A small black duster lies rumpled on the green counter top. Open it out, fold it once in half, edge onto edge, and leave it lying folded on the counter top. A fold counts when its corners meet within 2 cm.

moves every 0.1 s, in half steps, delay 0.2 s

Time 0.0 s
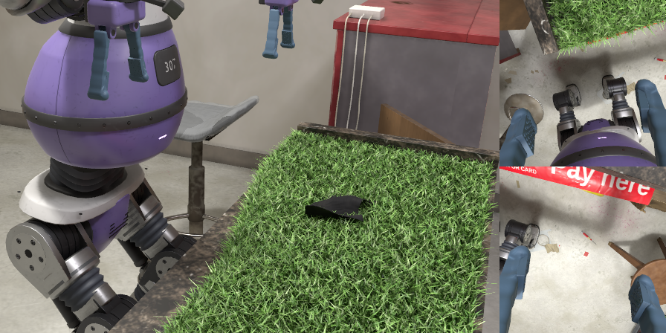C521 R455565494500600500465500406100e377522508 L519571597500600500465500406100e531528676

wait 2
R502506498502502498500
R505514493503504497500
R508522490505506495500e499524494
R512530489508506492500e502540489
R518538488510506490500e504546489
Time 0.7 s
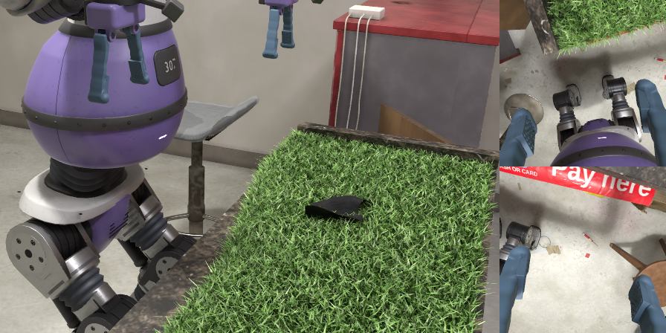C521 R456566493501600501464502407100e377523508 L519571597500600500465500406100e531528676

R526546488512508489500e510548488
R535554492512508489500e517554486
R547558498512506489500e525556484
R558562502512504489500e535560484
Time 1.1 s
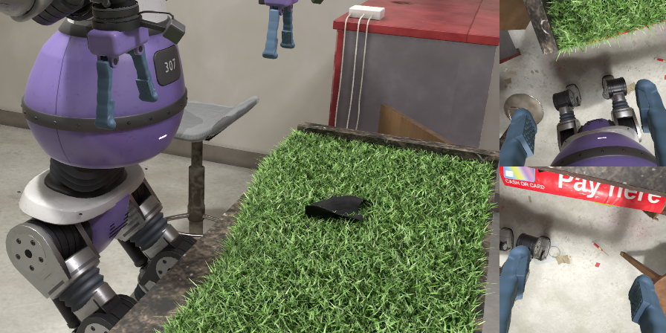C521 R459573491507599507460510409100e378533505 L519571597500600500465500406100e531528676

R570560509510502490500e546556486 Le498498500
R582560517508500490500e556550486
R595552524506498490500e571542487
R599548532503494493500e577532489
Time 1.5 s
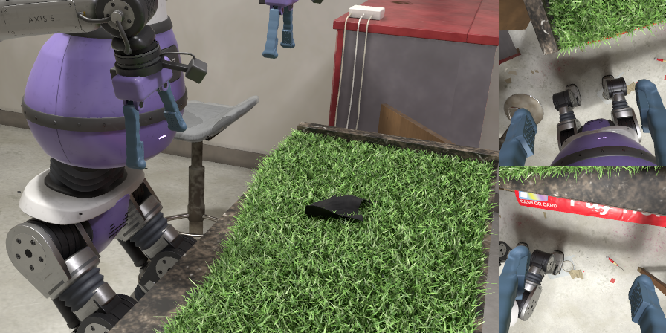C521 R472588491516597518457523413100e386546502 L519571597500600500465500406100e531528676

R601536533499492494500e580518493
R600526536495492495500e583506496
R598516536489490494500e584498500
R593508533485488495500e585490504
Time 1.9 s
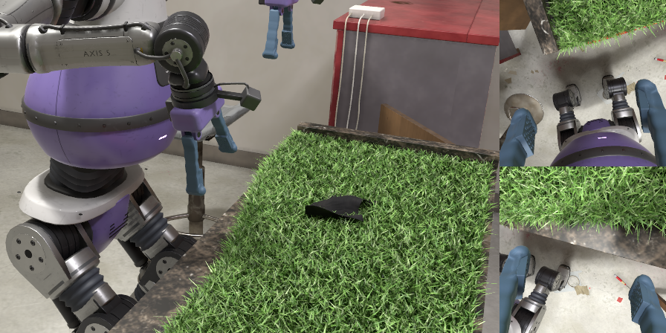C521 R490597496520596521462528412100e403553500 L519571597500600500465500406100e530528676

R586498528483490496500e579480507
R579490524483490496500e570470509
R567486518481492496500e564464511
R557482510481492496500e552464511
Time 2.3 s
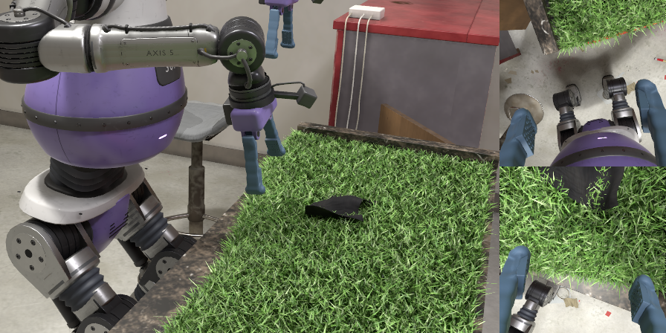C521 R514600504522597513470519406100e422551500 L519571597500600500465500406100e531528676

R548480506483494496500e541466511 Le500500500
R538482504485496497500e533474511
R529484502487496499500e523480509
R518488500491498498500e518484506
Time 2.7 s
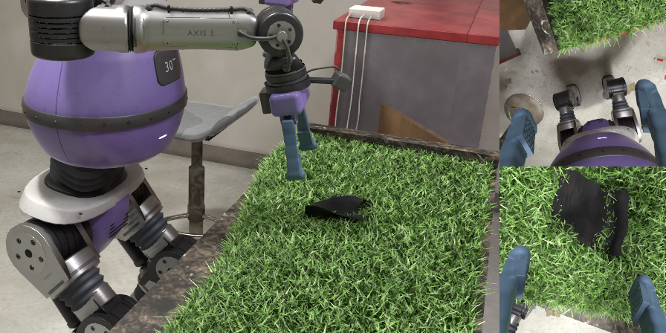C521 R527596507524597501477507403100e434543503 L519571597500600500465500406100e530528676

R508494500e507492503
R502498500498500498500e500498500
Re500496500
hold
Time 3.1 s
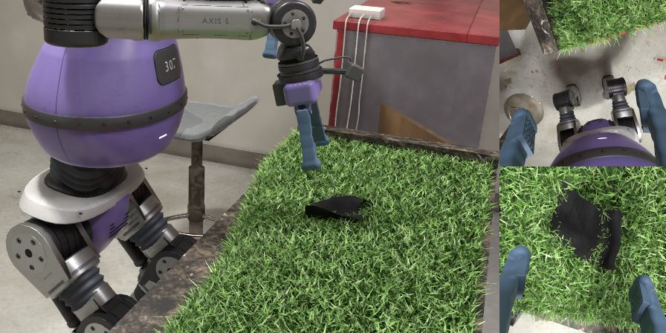C521 R532594507525597495478500402100e438540505 L519571597500600500465500406100e531528676

hold
R523526495500500500460
R546552488502502500460
R555562488502502502460
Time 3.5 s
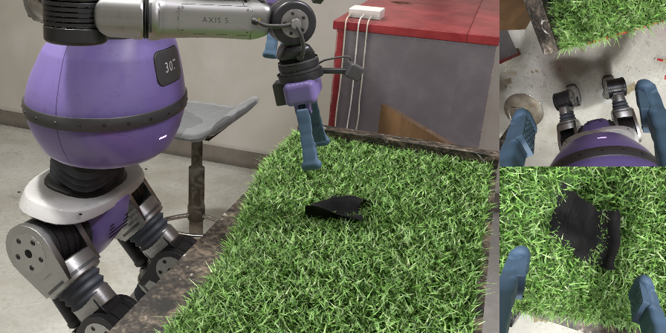C521 R532594507525597494478500402100e438539505 L519571597500600500465500406100e530528676

R551560489500502500460
R531556493498502498465
R510550498
R500536498500500500500
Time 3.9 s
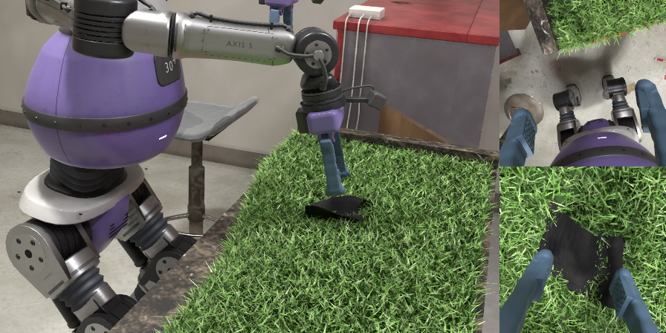C521 R541604505525597495477501403060e449545510 L519571597500600500465500406100e530528676

R500524500500500500508
R500514502
R500506500500500500532
R500508498
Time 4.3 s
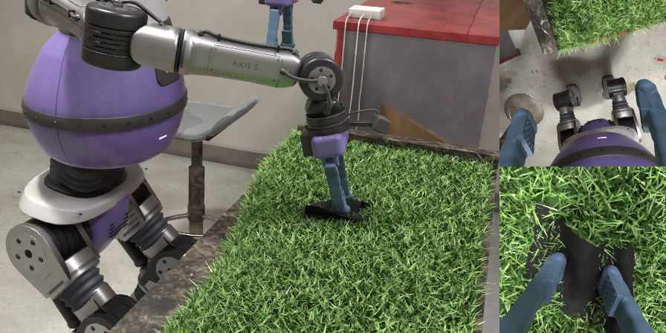C521 R544614504525597494476500403036e451549511 L519571597500600500465500406100e530528676

R500510500500500500516
hold
R500510500502500500519
R500512500
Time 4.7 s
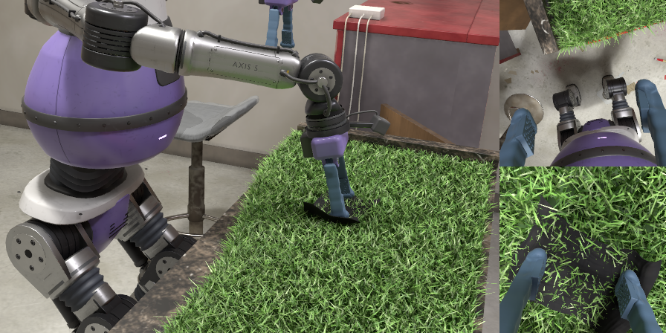C521 R544614504525597494476500403081e451549511 L519571597500600500465500406100e530528676

hold
hold
hold
hold
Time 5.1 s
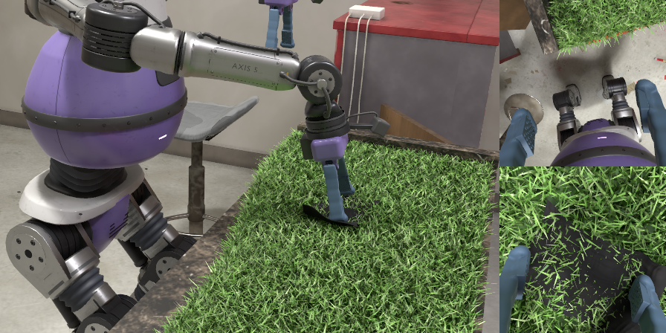C521 R544615504525597494476500403100e451549511 L519571597500600500465500406100e530528676

R498502498
R498484498
R496466501
R481456508500508500500e477472487
R460458515500516500500e462466478
R451460519500518500500e456472477
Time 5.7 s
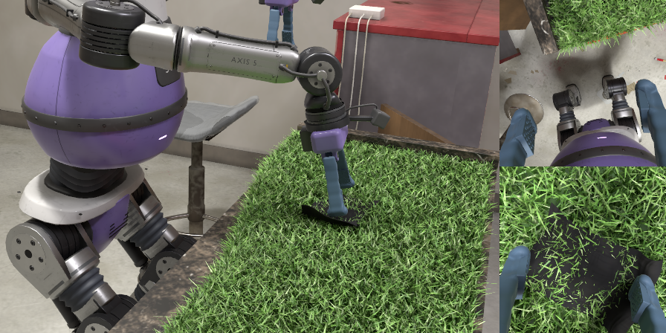C521 R543610505525597494476500403100e450548510 L519571597500600500465500406100e530528676

R455464518500518500500
R472478510
hold
hold
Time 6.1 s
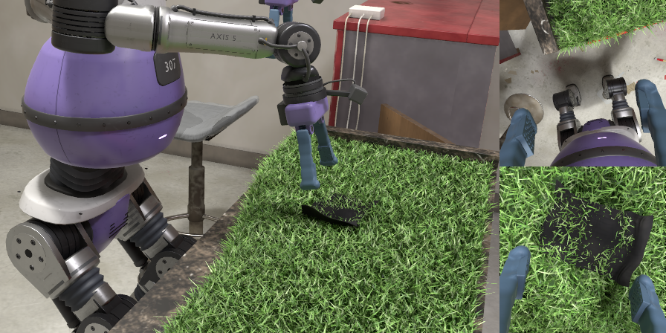C521 R533602508525596490463500407100e441542506 L519571597500600500465500406100e531528676

hold
R508510492500494502460
R515520484500486502500
R516524480500482500500
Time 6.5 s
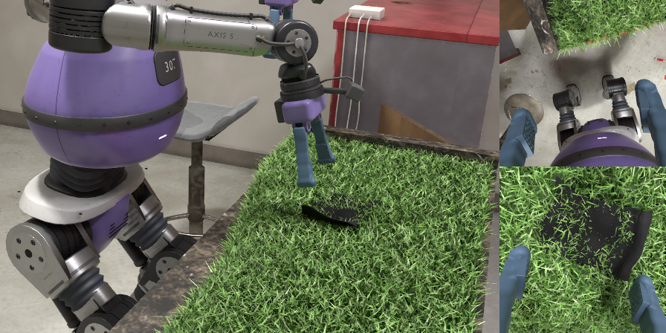C521 R533602508524597491464500407100e440542505 L519571597500600500465500406100e531528676

R516524480500482498500
R510534490
R503542497
R500536500500500500500
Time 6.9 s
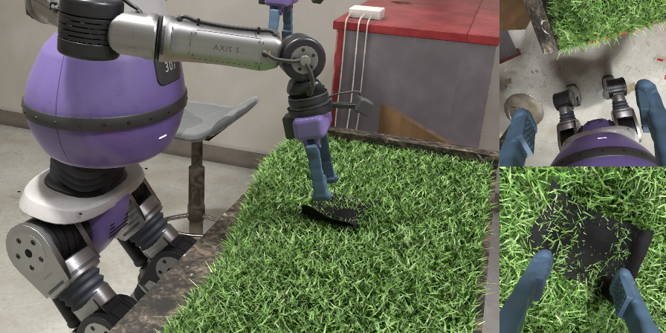C521 R536606504525597494475500403061e443544507 L519571597500600500465500406100e531528676

R500524500500500500513
R500512500
R500506500500500500527
R500508500
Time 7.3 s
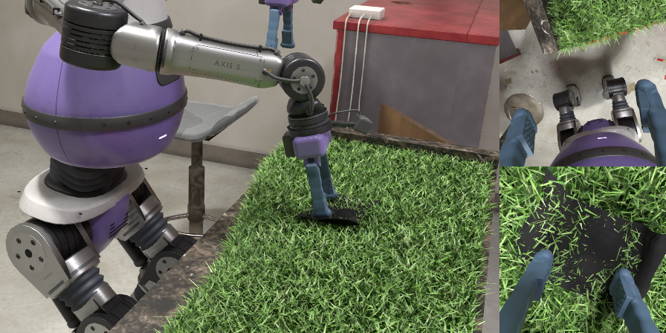C521 R537614504525597494476500403060e444548507 L519571597500600500465500406100e531528676

R500508500500500500526
R498508500
hold
hold
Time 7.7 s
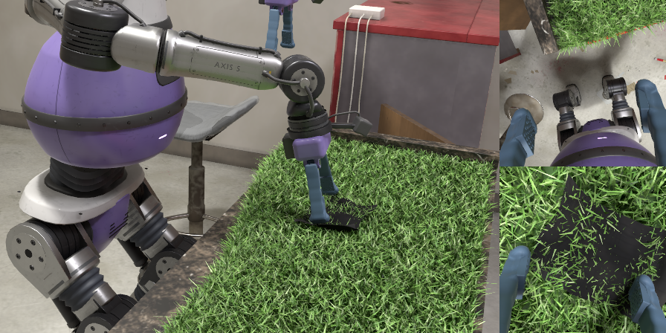C521 R537615504525597493476500403100e444548507 L519571597500600500465500406100e531528676

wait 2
R500498498
R500482498
R498464500502502500500
R489454506502514500500
R482452510500524500500e486472491
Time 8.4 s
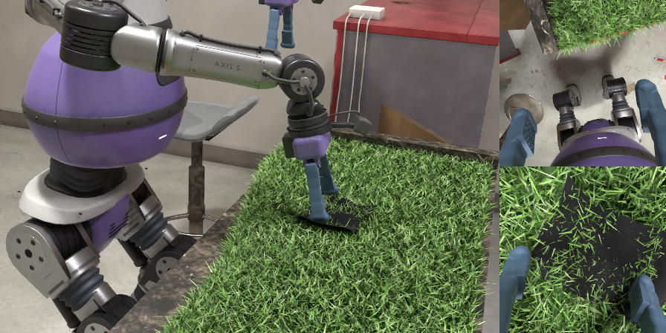C521 R537614504525597493476500403100e444548507 L519571597500600500465500406100e531528676

R478452511500530500500
R478456511500528502500
R487472505500518500500
R497492503500506500500
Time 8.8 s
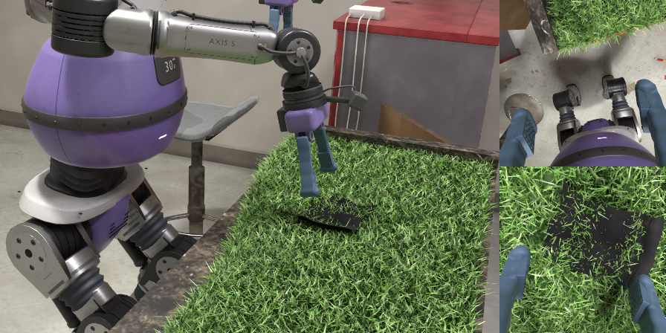C521 R533603506524597490461500408100e440542505 L519571597500600500465500406100e531528676

hold
hold
R521512483500496500470
R539526465500494500500
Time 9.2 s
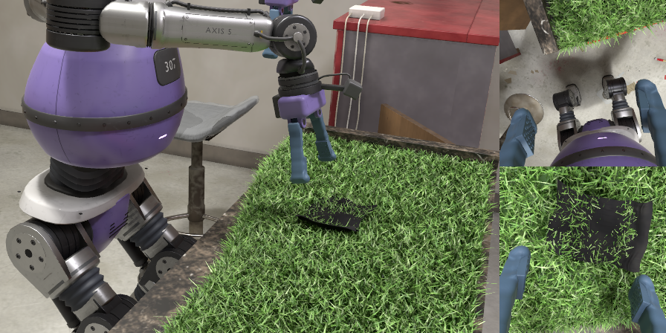C521 R531600507523597488454500411100e439541505 L519571597500600500465500406100e531528676

R546534457500494500500
R541536462500494500500
R524540478
R508544492
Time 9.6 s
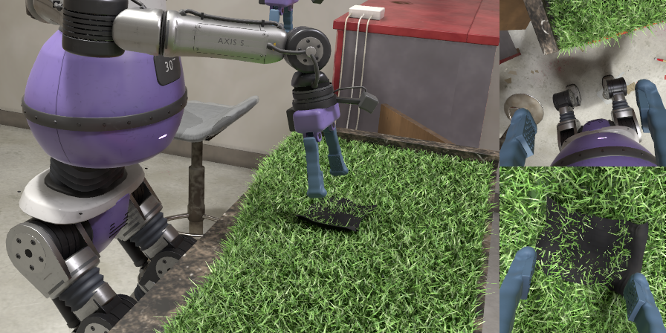C521 R538604501523597489457500410078e446544508 L519571597500600500465500406100e531528676

R502538498
R500526498500498500483e500502502
R500514500e502498502
R500508502500500500490
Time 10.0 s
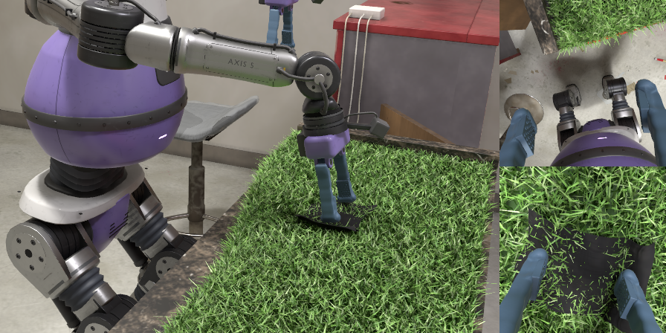C521 R541613498523597490458500409070e450548510 L519571597500600500465500406100e531528676

R500506502500500500490
R498506500500500500490
R498506500500500500490
R498508500500500500490
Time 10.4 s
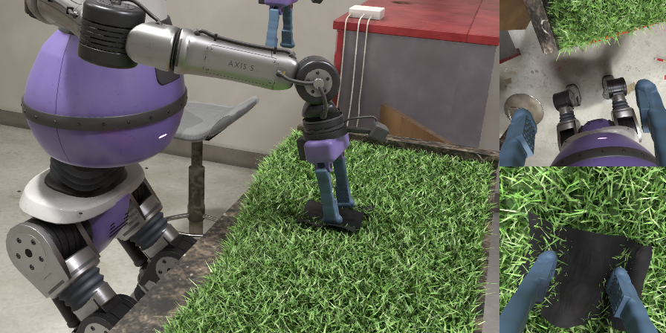C521 R541614498523597489459500409053e450548510 L519571597500600500465500406100e531528676

R500510500502500500490
R500510498502502500490
R498512498500502502490
R498512498500500502490
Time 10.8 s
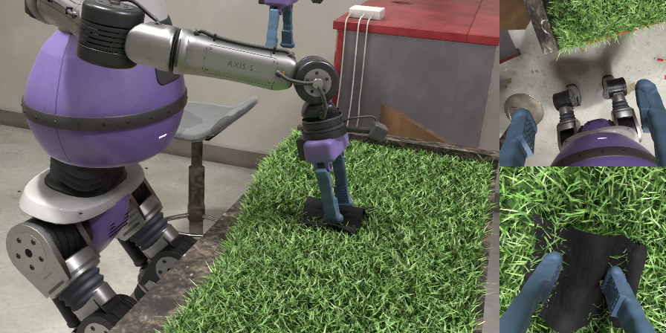C521 R541614498524596489459500409043e450548510 L519571597500600500465500406100e531528676

R498510502500498500490
R498510500500500500490
R498510500502500502490
R500510498502500502490
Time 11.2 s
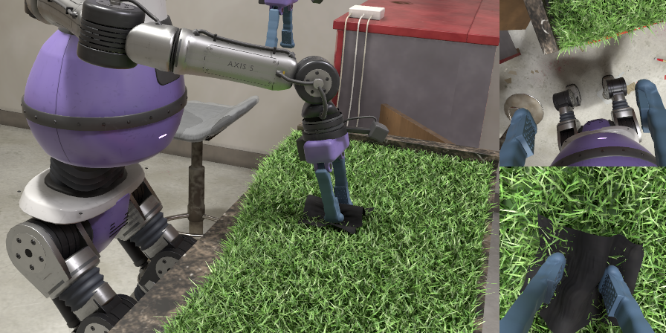C521 R541614498524597489459500409037e450548510 L519571597500600500465500406100e531528676

R500508500500500500490
R498502502500500500492
R498490500500500502493
R500474498498500502500
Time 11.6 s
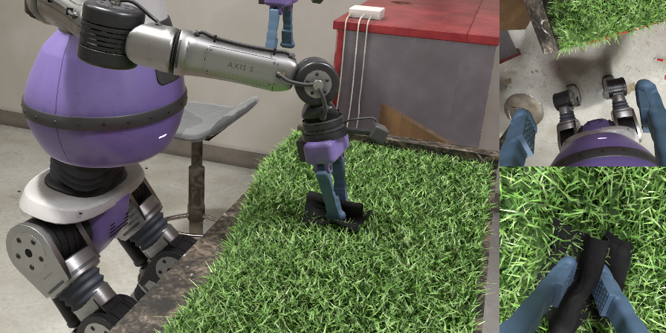C521 R541614498524597489459500409015e450548510 L519571597500600500465500406100e531528676

R499458496487500505495
R497452495474500512500
R496454491468500515500
R495460489467500515500
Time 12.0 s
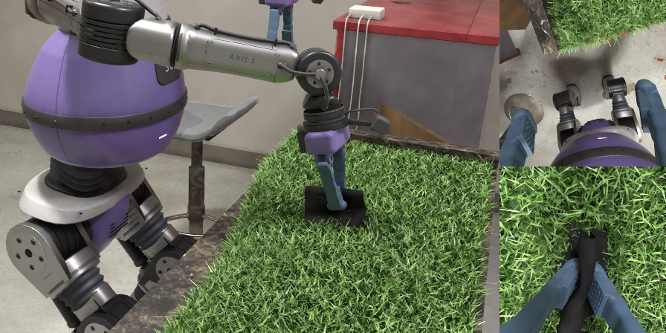C521 R541611497522597488459498409003e450546510 L519571597500600500465500406100e531528676

R495472487467500515500
R495484489468500513500
R496494493479500509500e515490511
Re505492505
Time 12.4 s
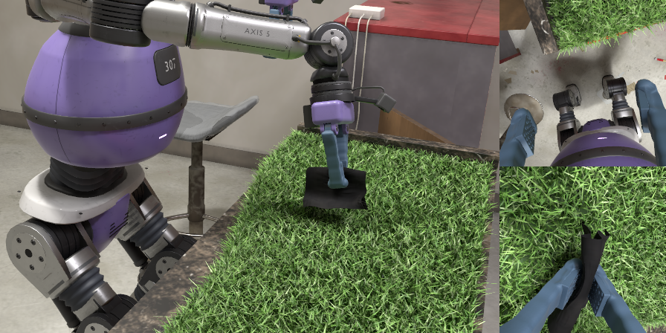C521 R540601495511592462461469413002e455540513 L519571597500600500465500406100e531528676

hold
hold
hold
hold
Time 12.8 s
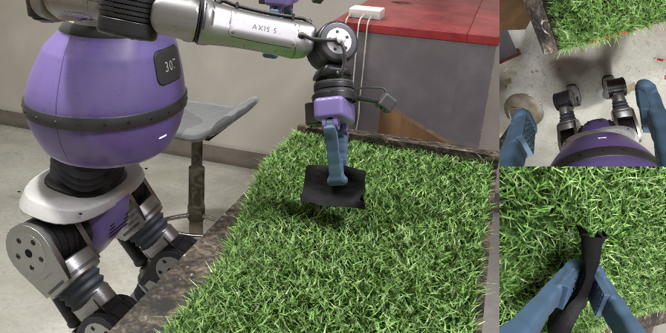C521 R540600494507588454462459417002e457538515 L519571597500600500465500406100e531528676

hold
hold
R499504496487500507500
R497508495474500512500
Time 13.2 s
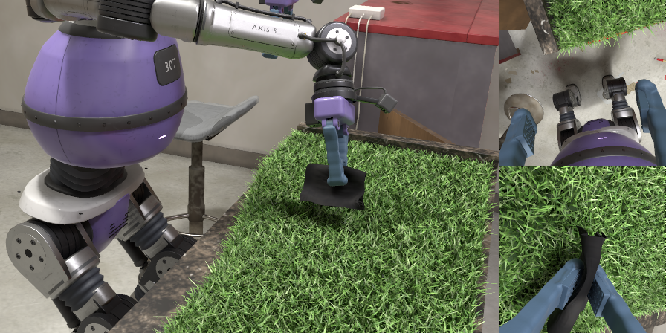C521 R540600494508588454462460417002e457538515 L519571597500600500465500406100e531528676

R500514498468500515500
R500518500468500515500
R504526507470500513500
R505532513475500509500
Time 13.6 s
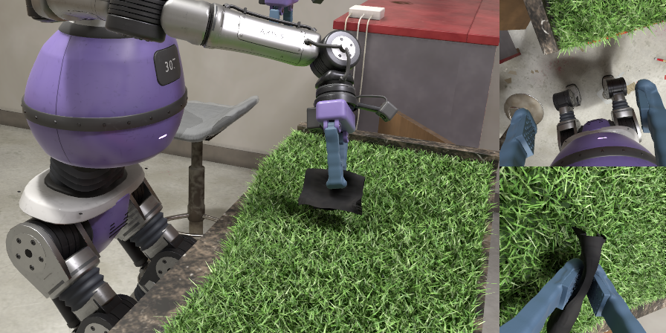C521 R539602493501581441466445424002e461539518 L519571597500600500465500406100e531528676

R508532519485500505500
R511528522
R509524523
R509520521e514504515
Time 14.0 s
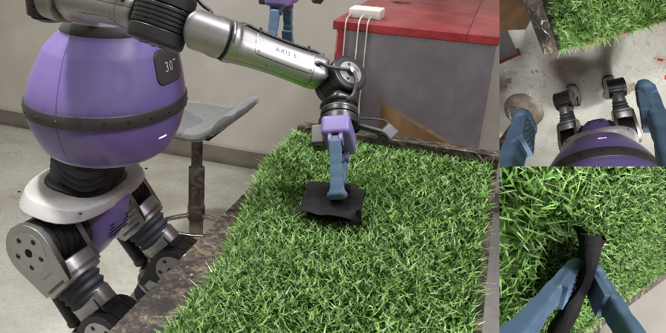C521 R540608496495569427470430435002e468544525 L519571597500600500465500406100e531528676

R505512511
R503504505
hold
R500500500
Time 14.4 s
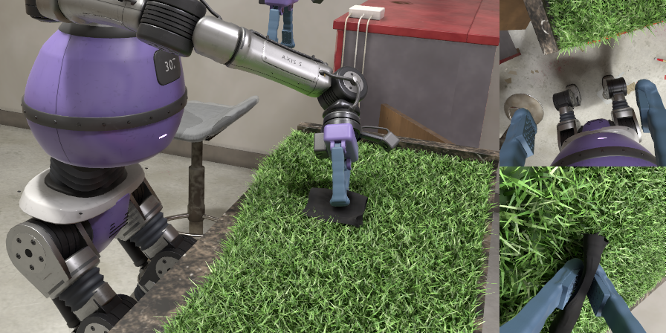C521 R542612500496568427471429436002e471545528 L519571597500600500465500406100e531528676

hold
R500496500500500502514
R500492502
R503488505500500500534
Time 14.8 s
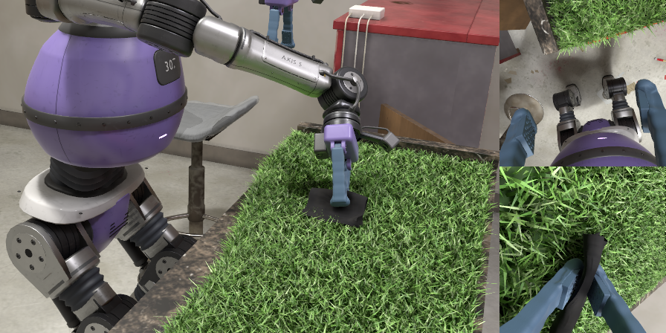C521 R542612500496568427471430435002e471546528 L519571597500600500465500406100e531528676

R504484507
R507486515502500500529
R510484516500500500500
R512484526500500500532
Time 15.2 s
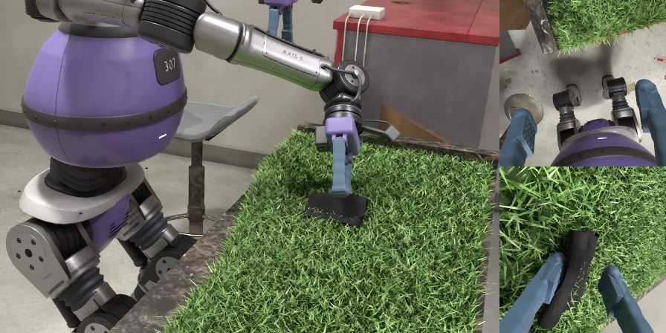C521 R543610501495569427471430435036e471544528 L519571597500600500465500406100e531528676

R516482535
R514474546500500500530
R500460555
R483448563
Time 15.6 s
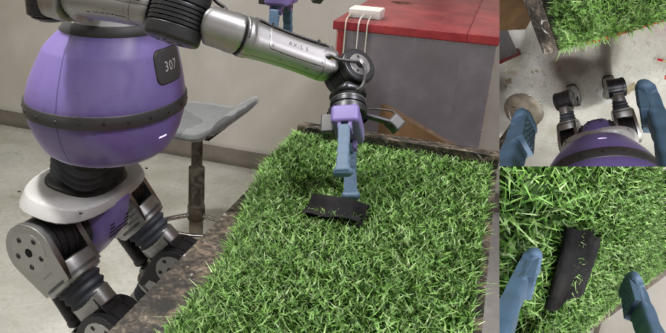C521 R545605507495568427471429435085e473543531 L519571597500600500465500406100e531528676

R469438562e485454489
R463438555e483452487
R465448538
R475464524
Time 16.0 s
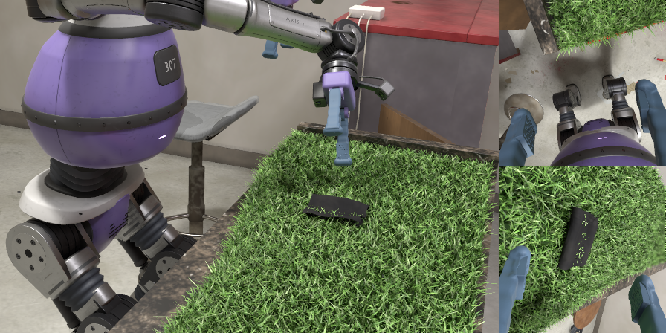C521 R541593521496568427471429436100e473536531 L519571597500600500465500406100e531528676

R486486511
hold
R500500498
hold
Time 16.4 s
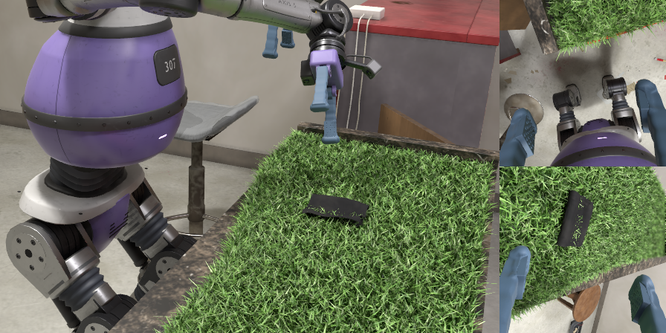C521 R537587525495568427471429436100e471531529 L519571597500600500465500406100e531528676

hold
hold
hold
hold
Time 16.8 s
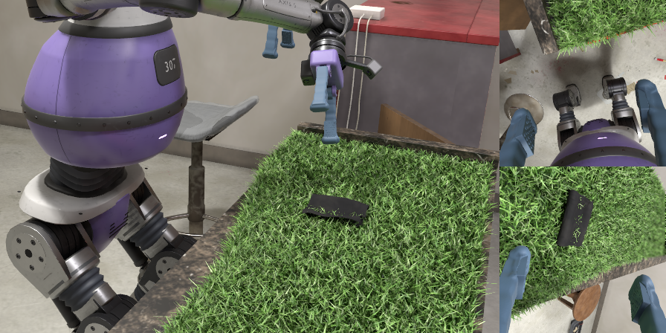C521 R537587525495568427471429436100e471531529 L519571597500600500465500406100e531528676

hold
hold
hold
hold
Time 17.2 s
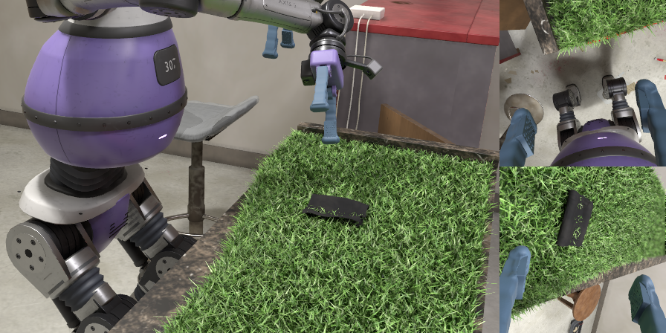C521 R537587525495568427471429436100e471531529 L519571597500600500465500406100e531528676

done
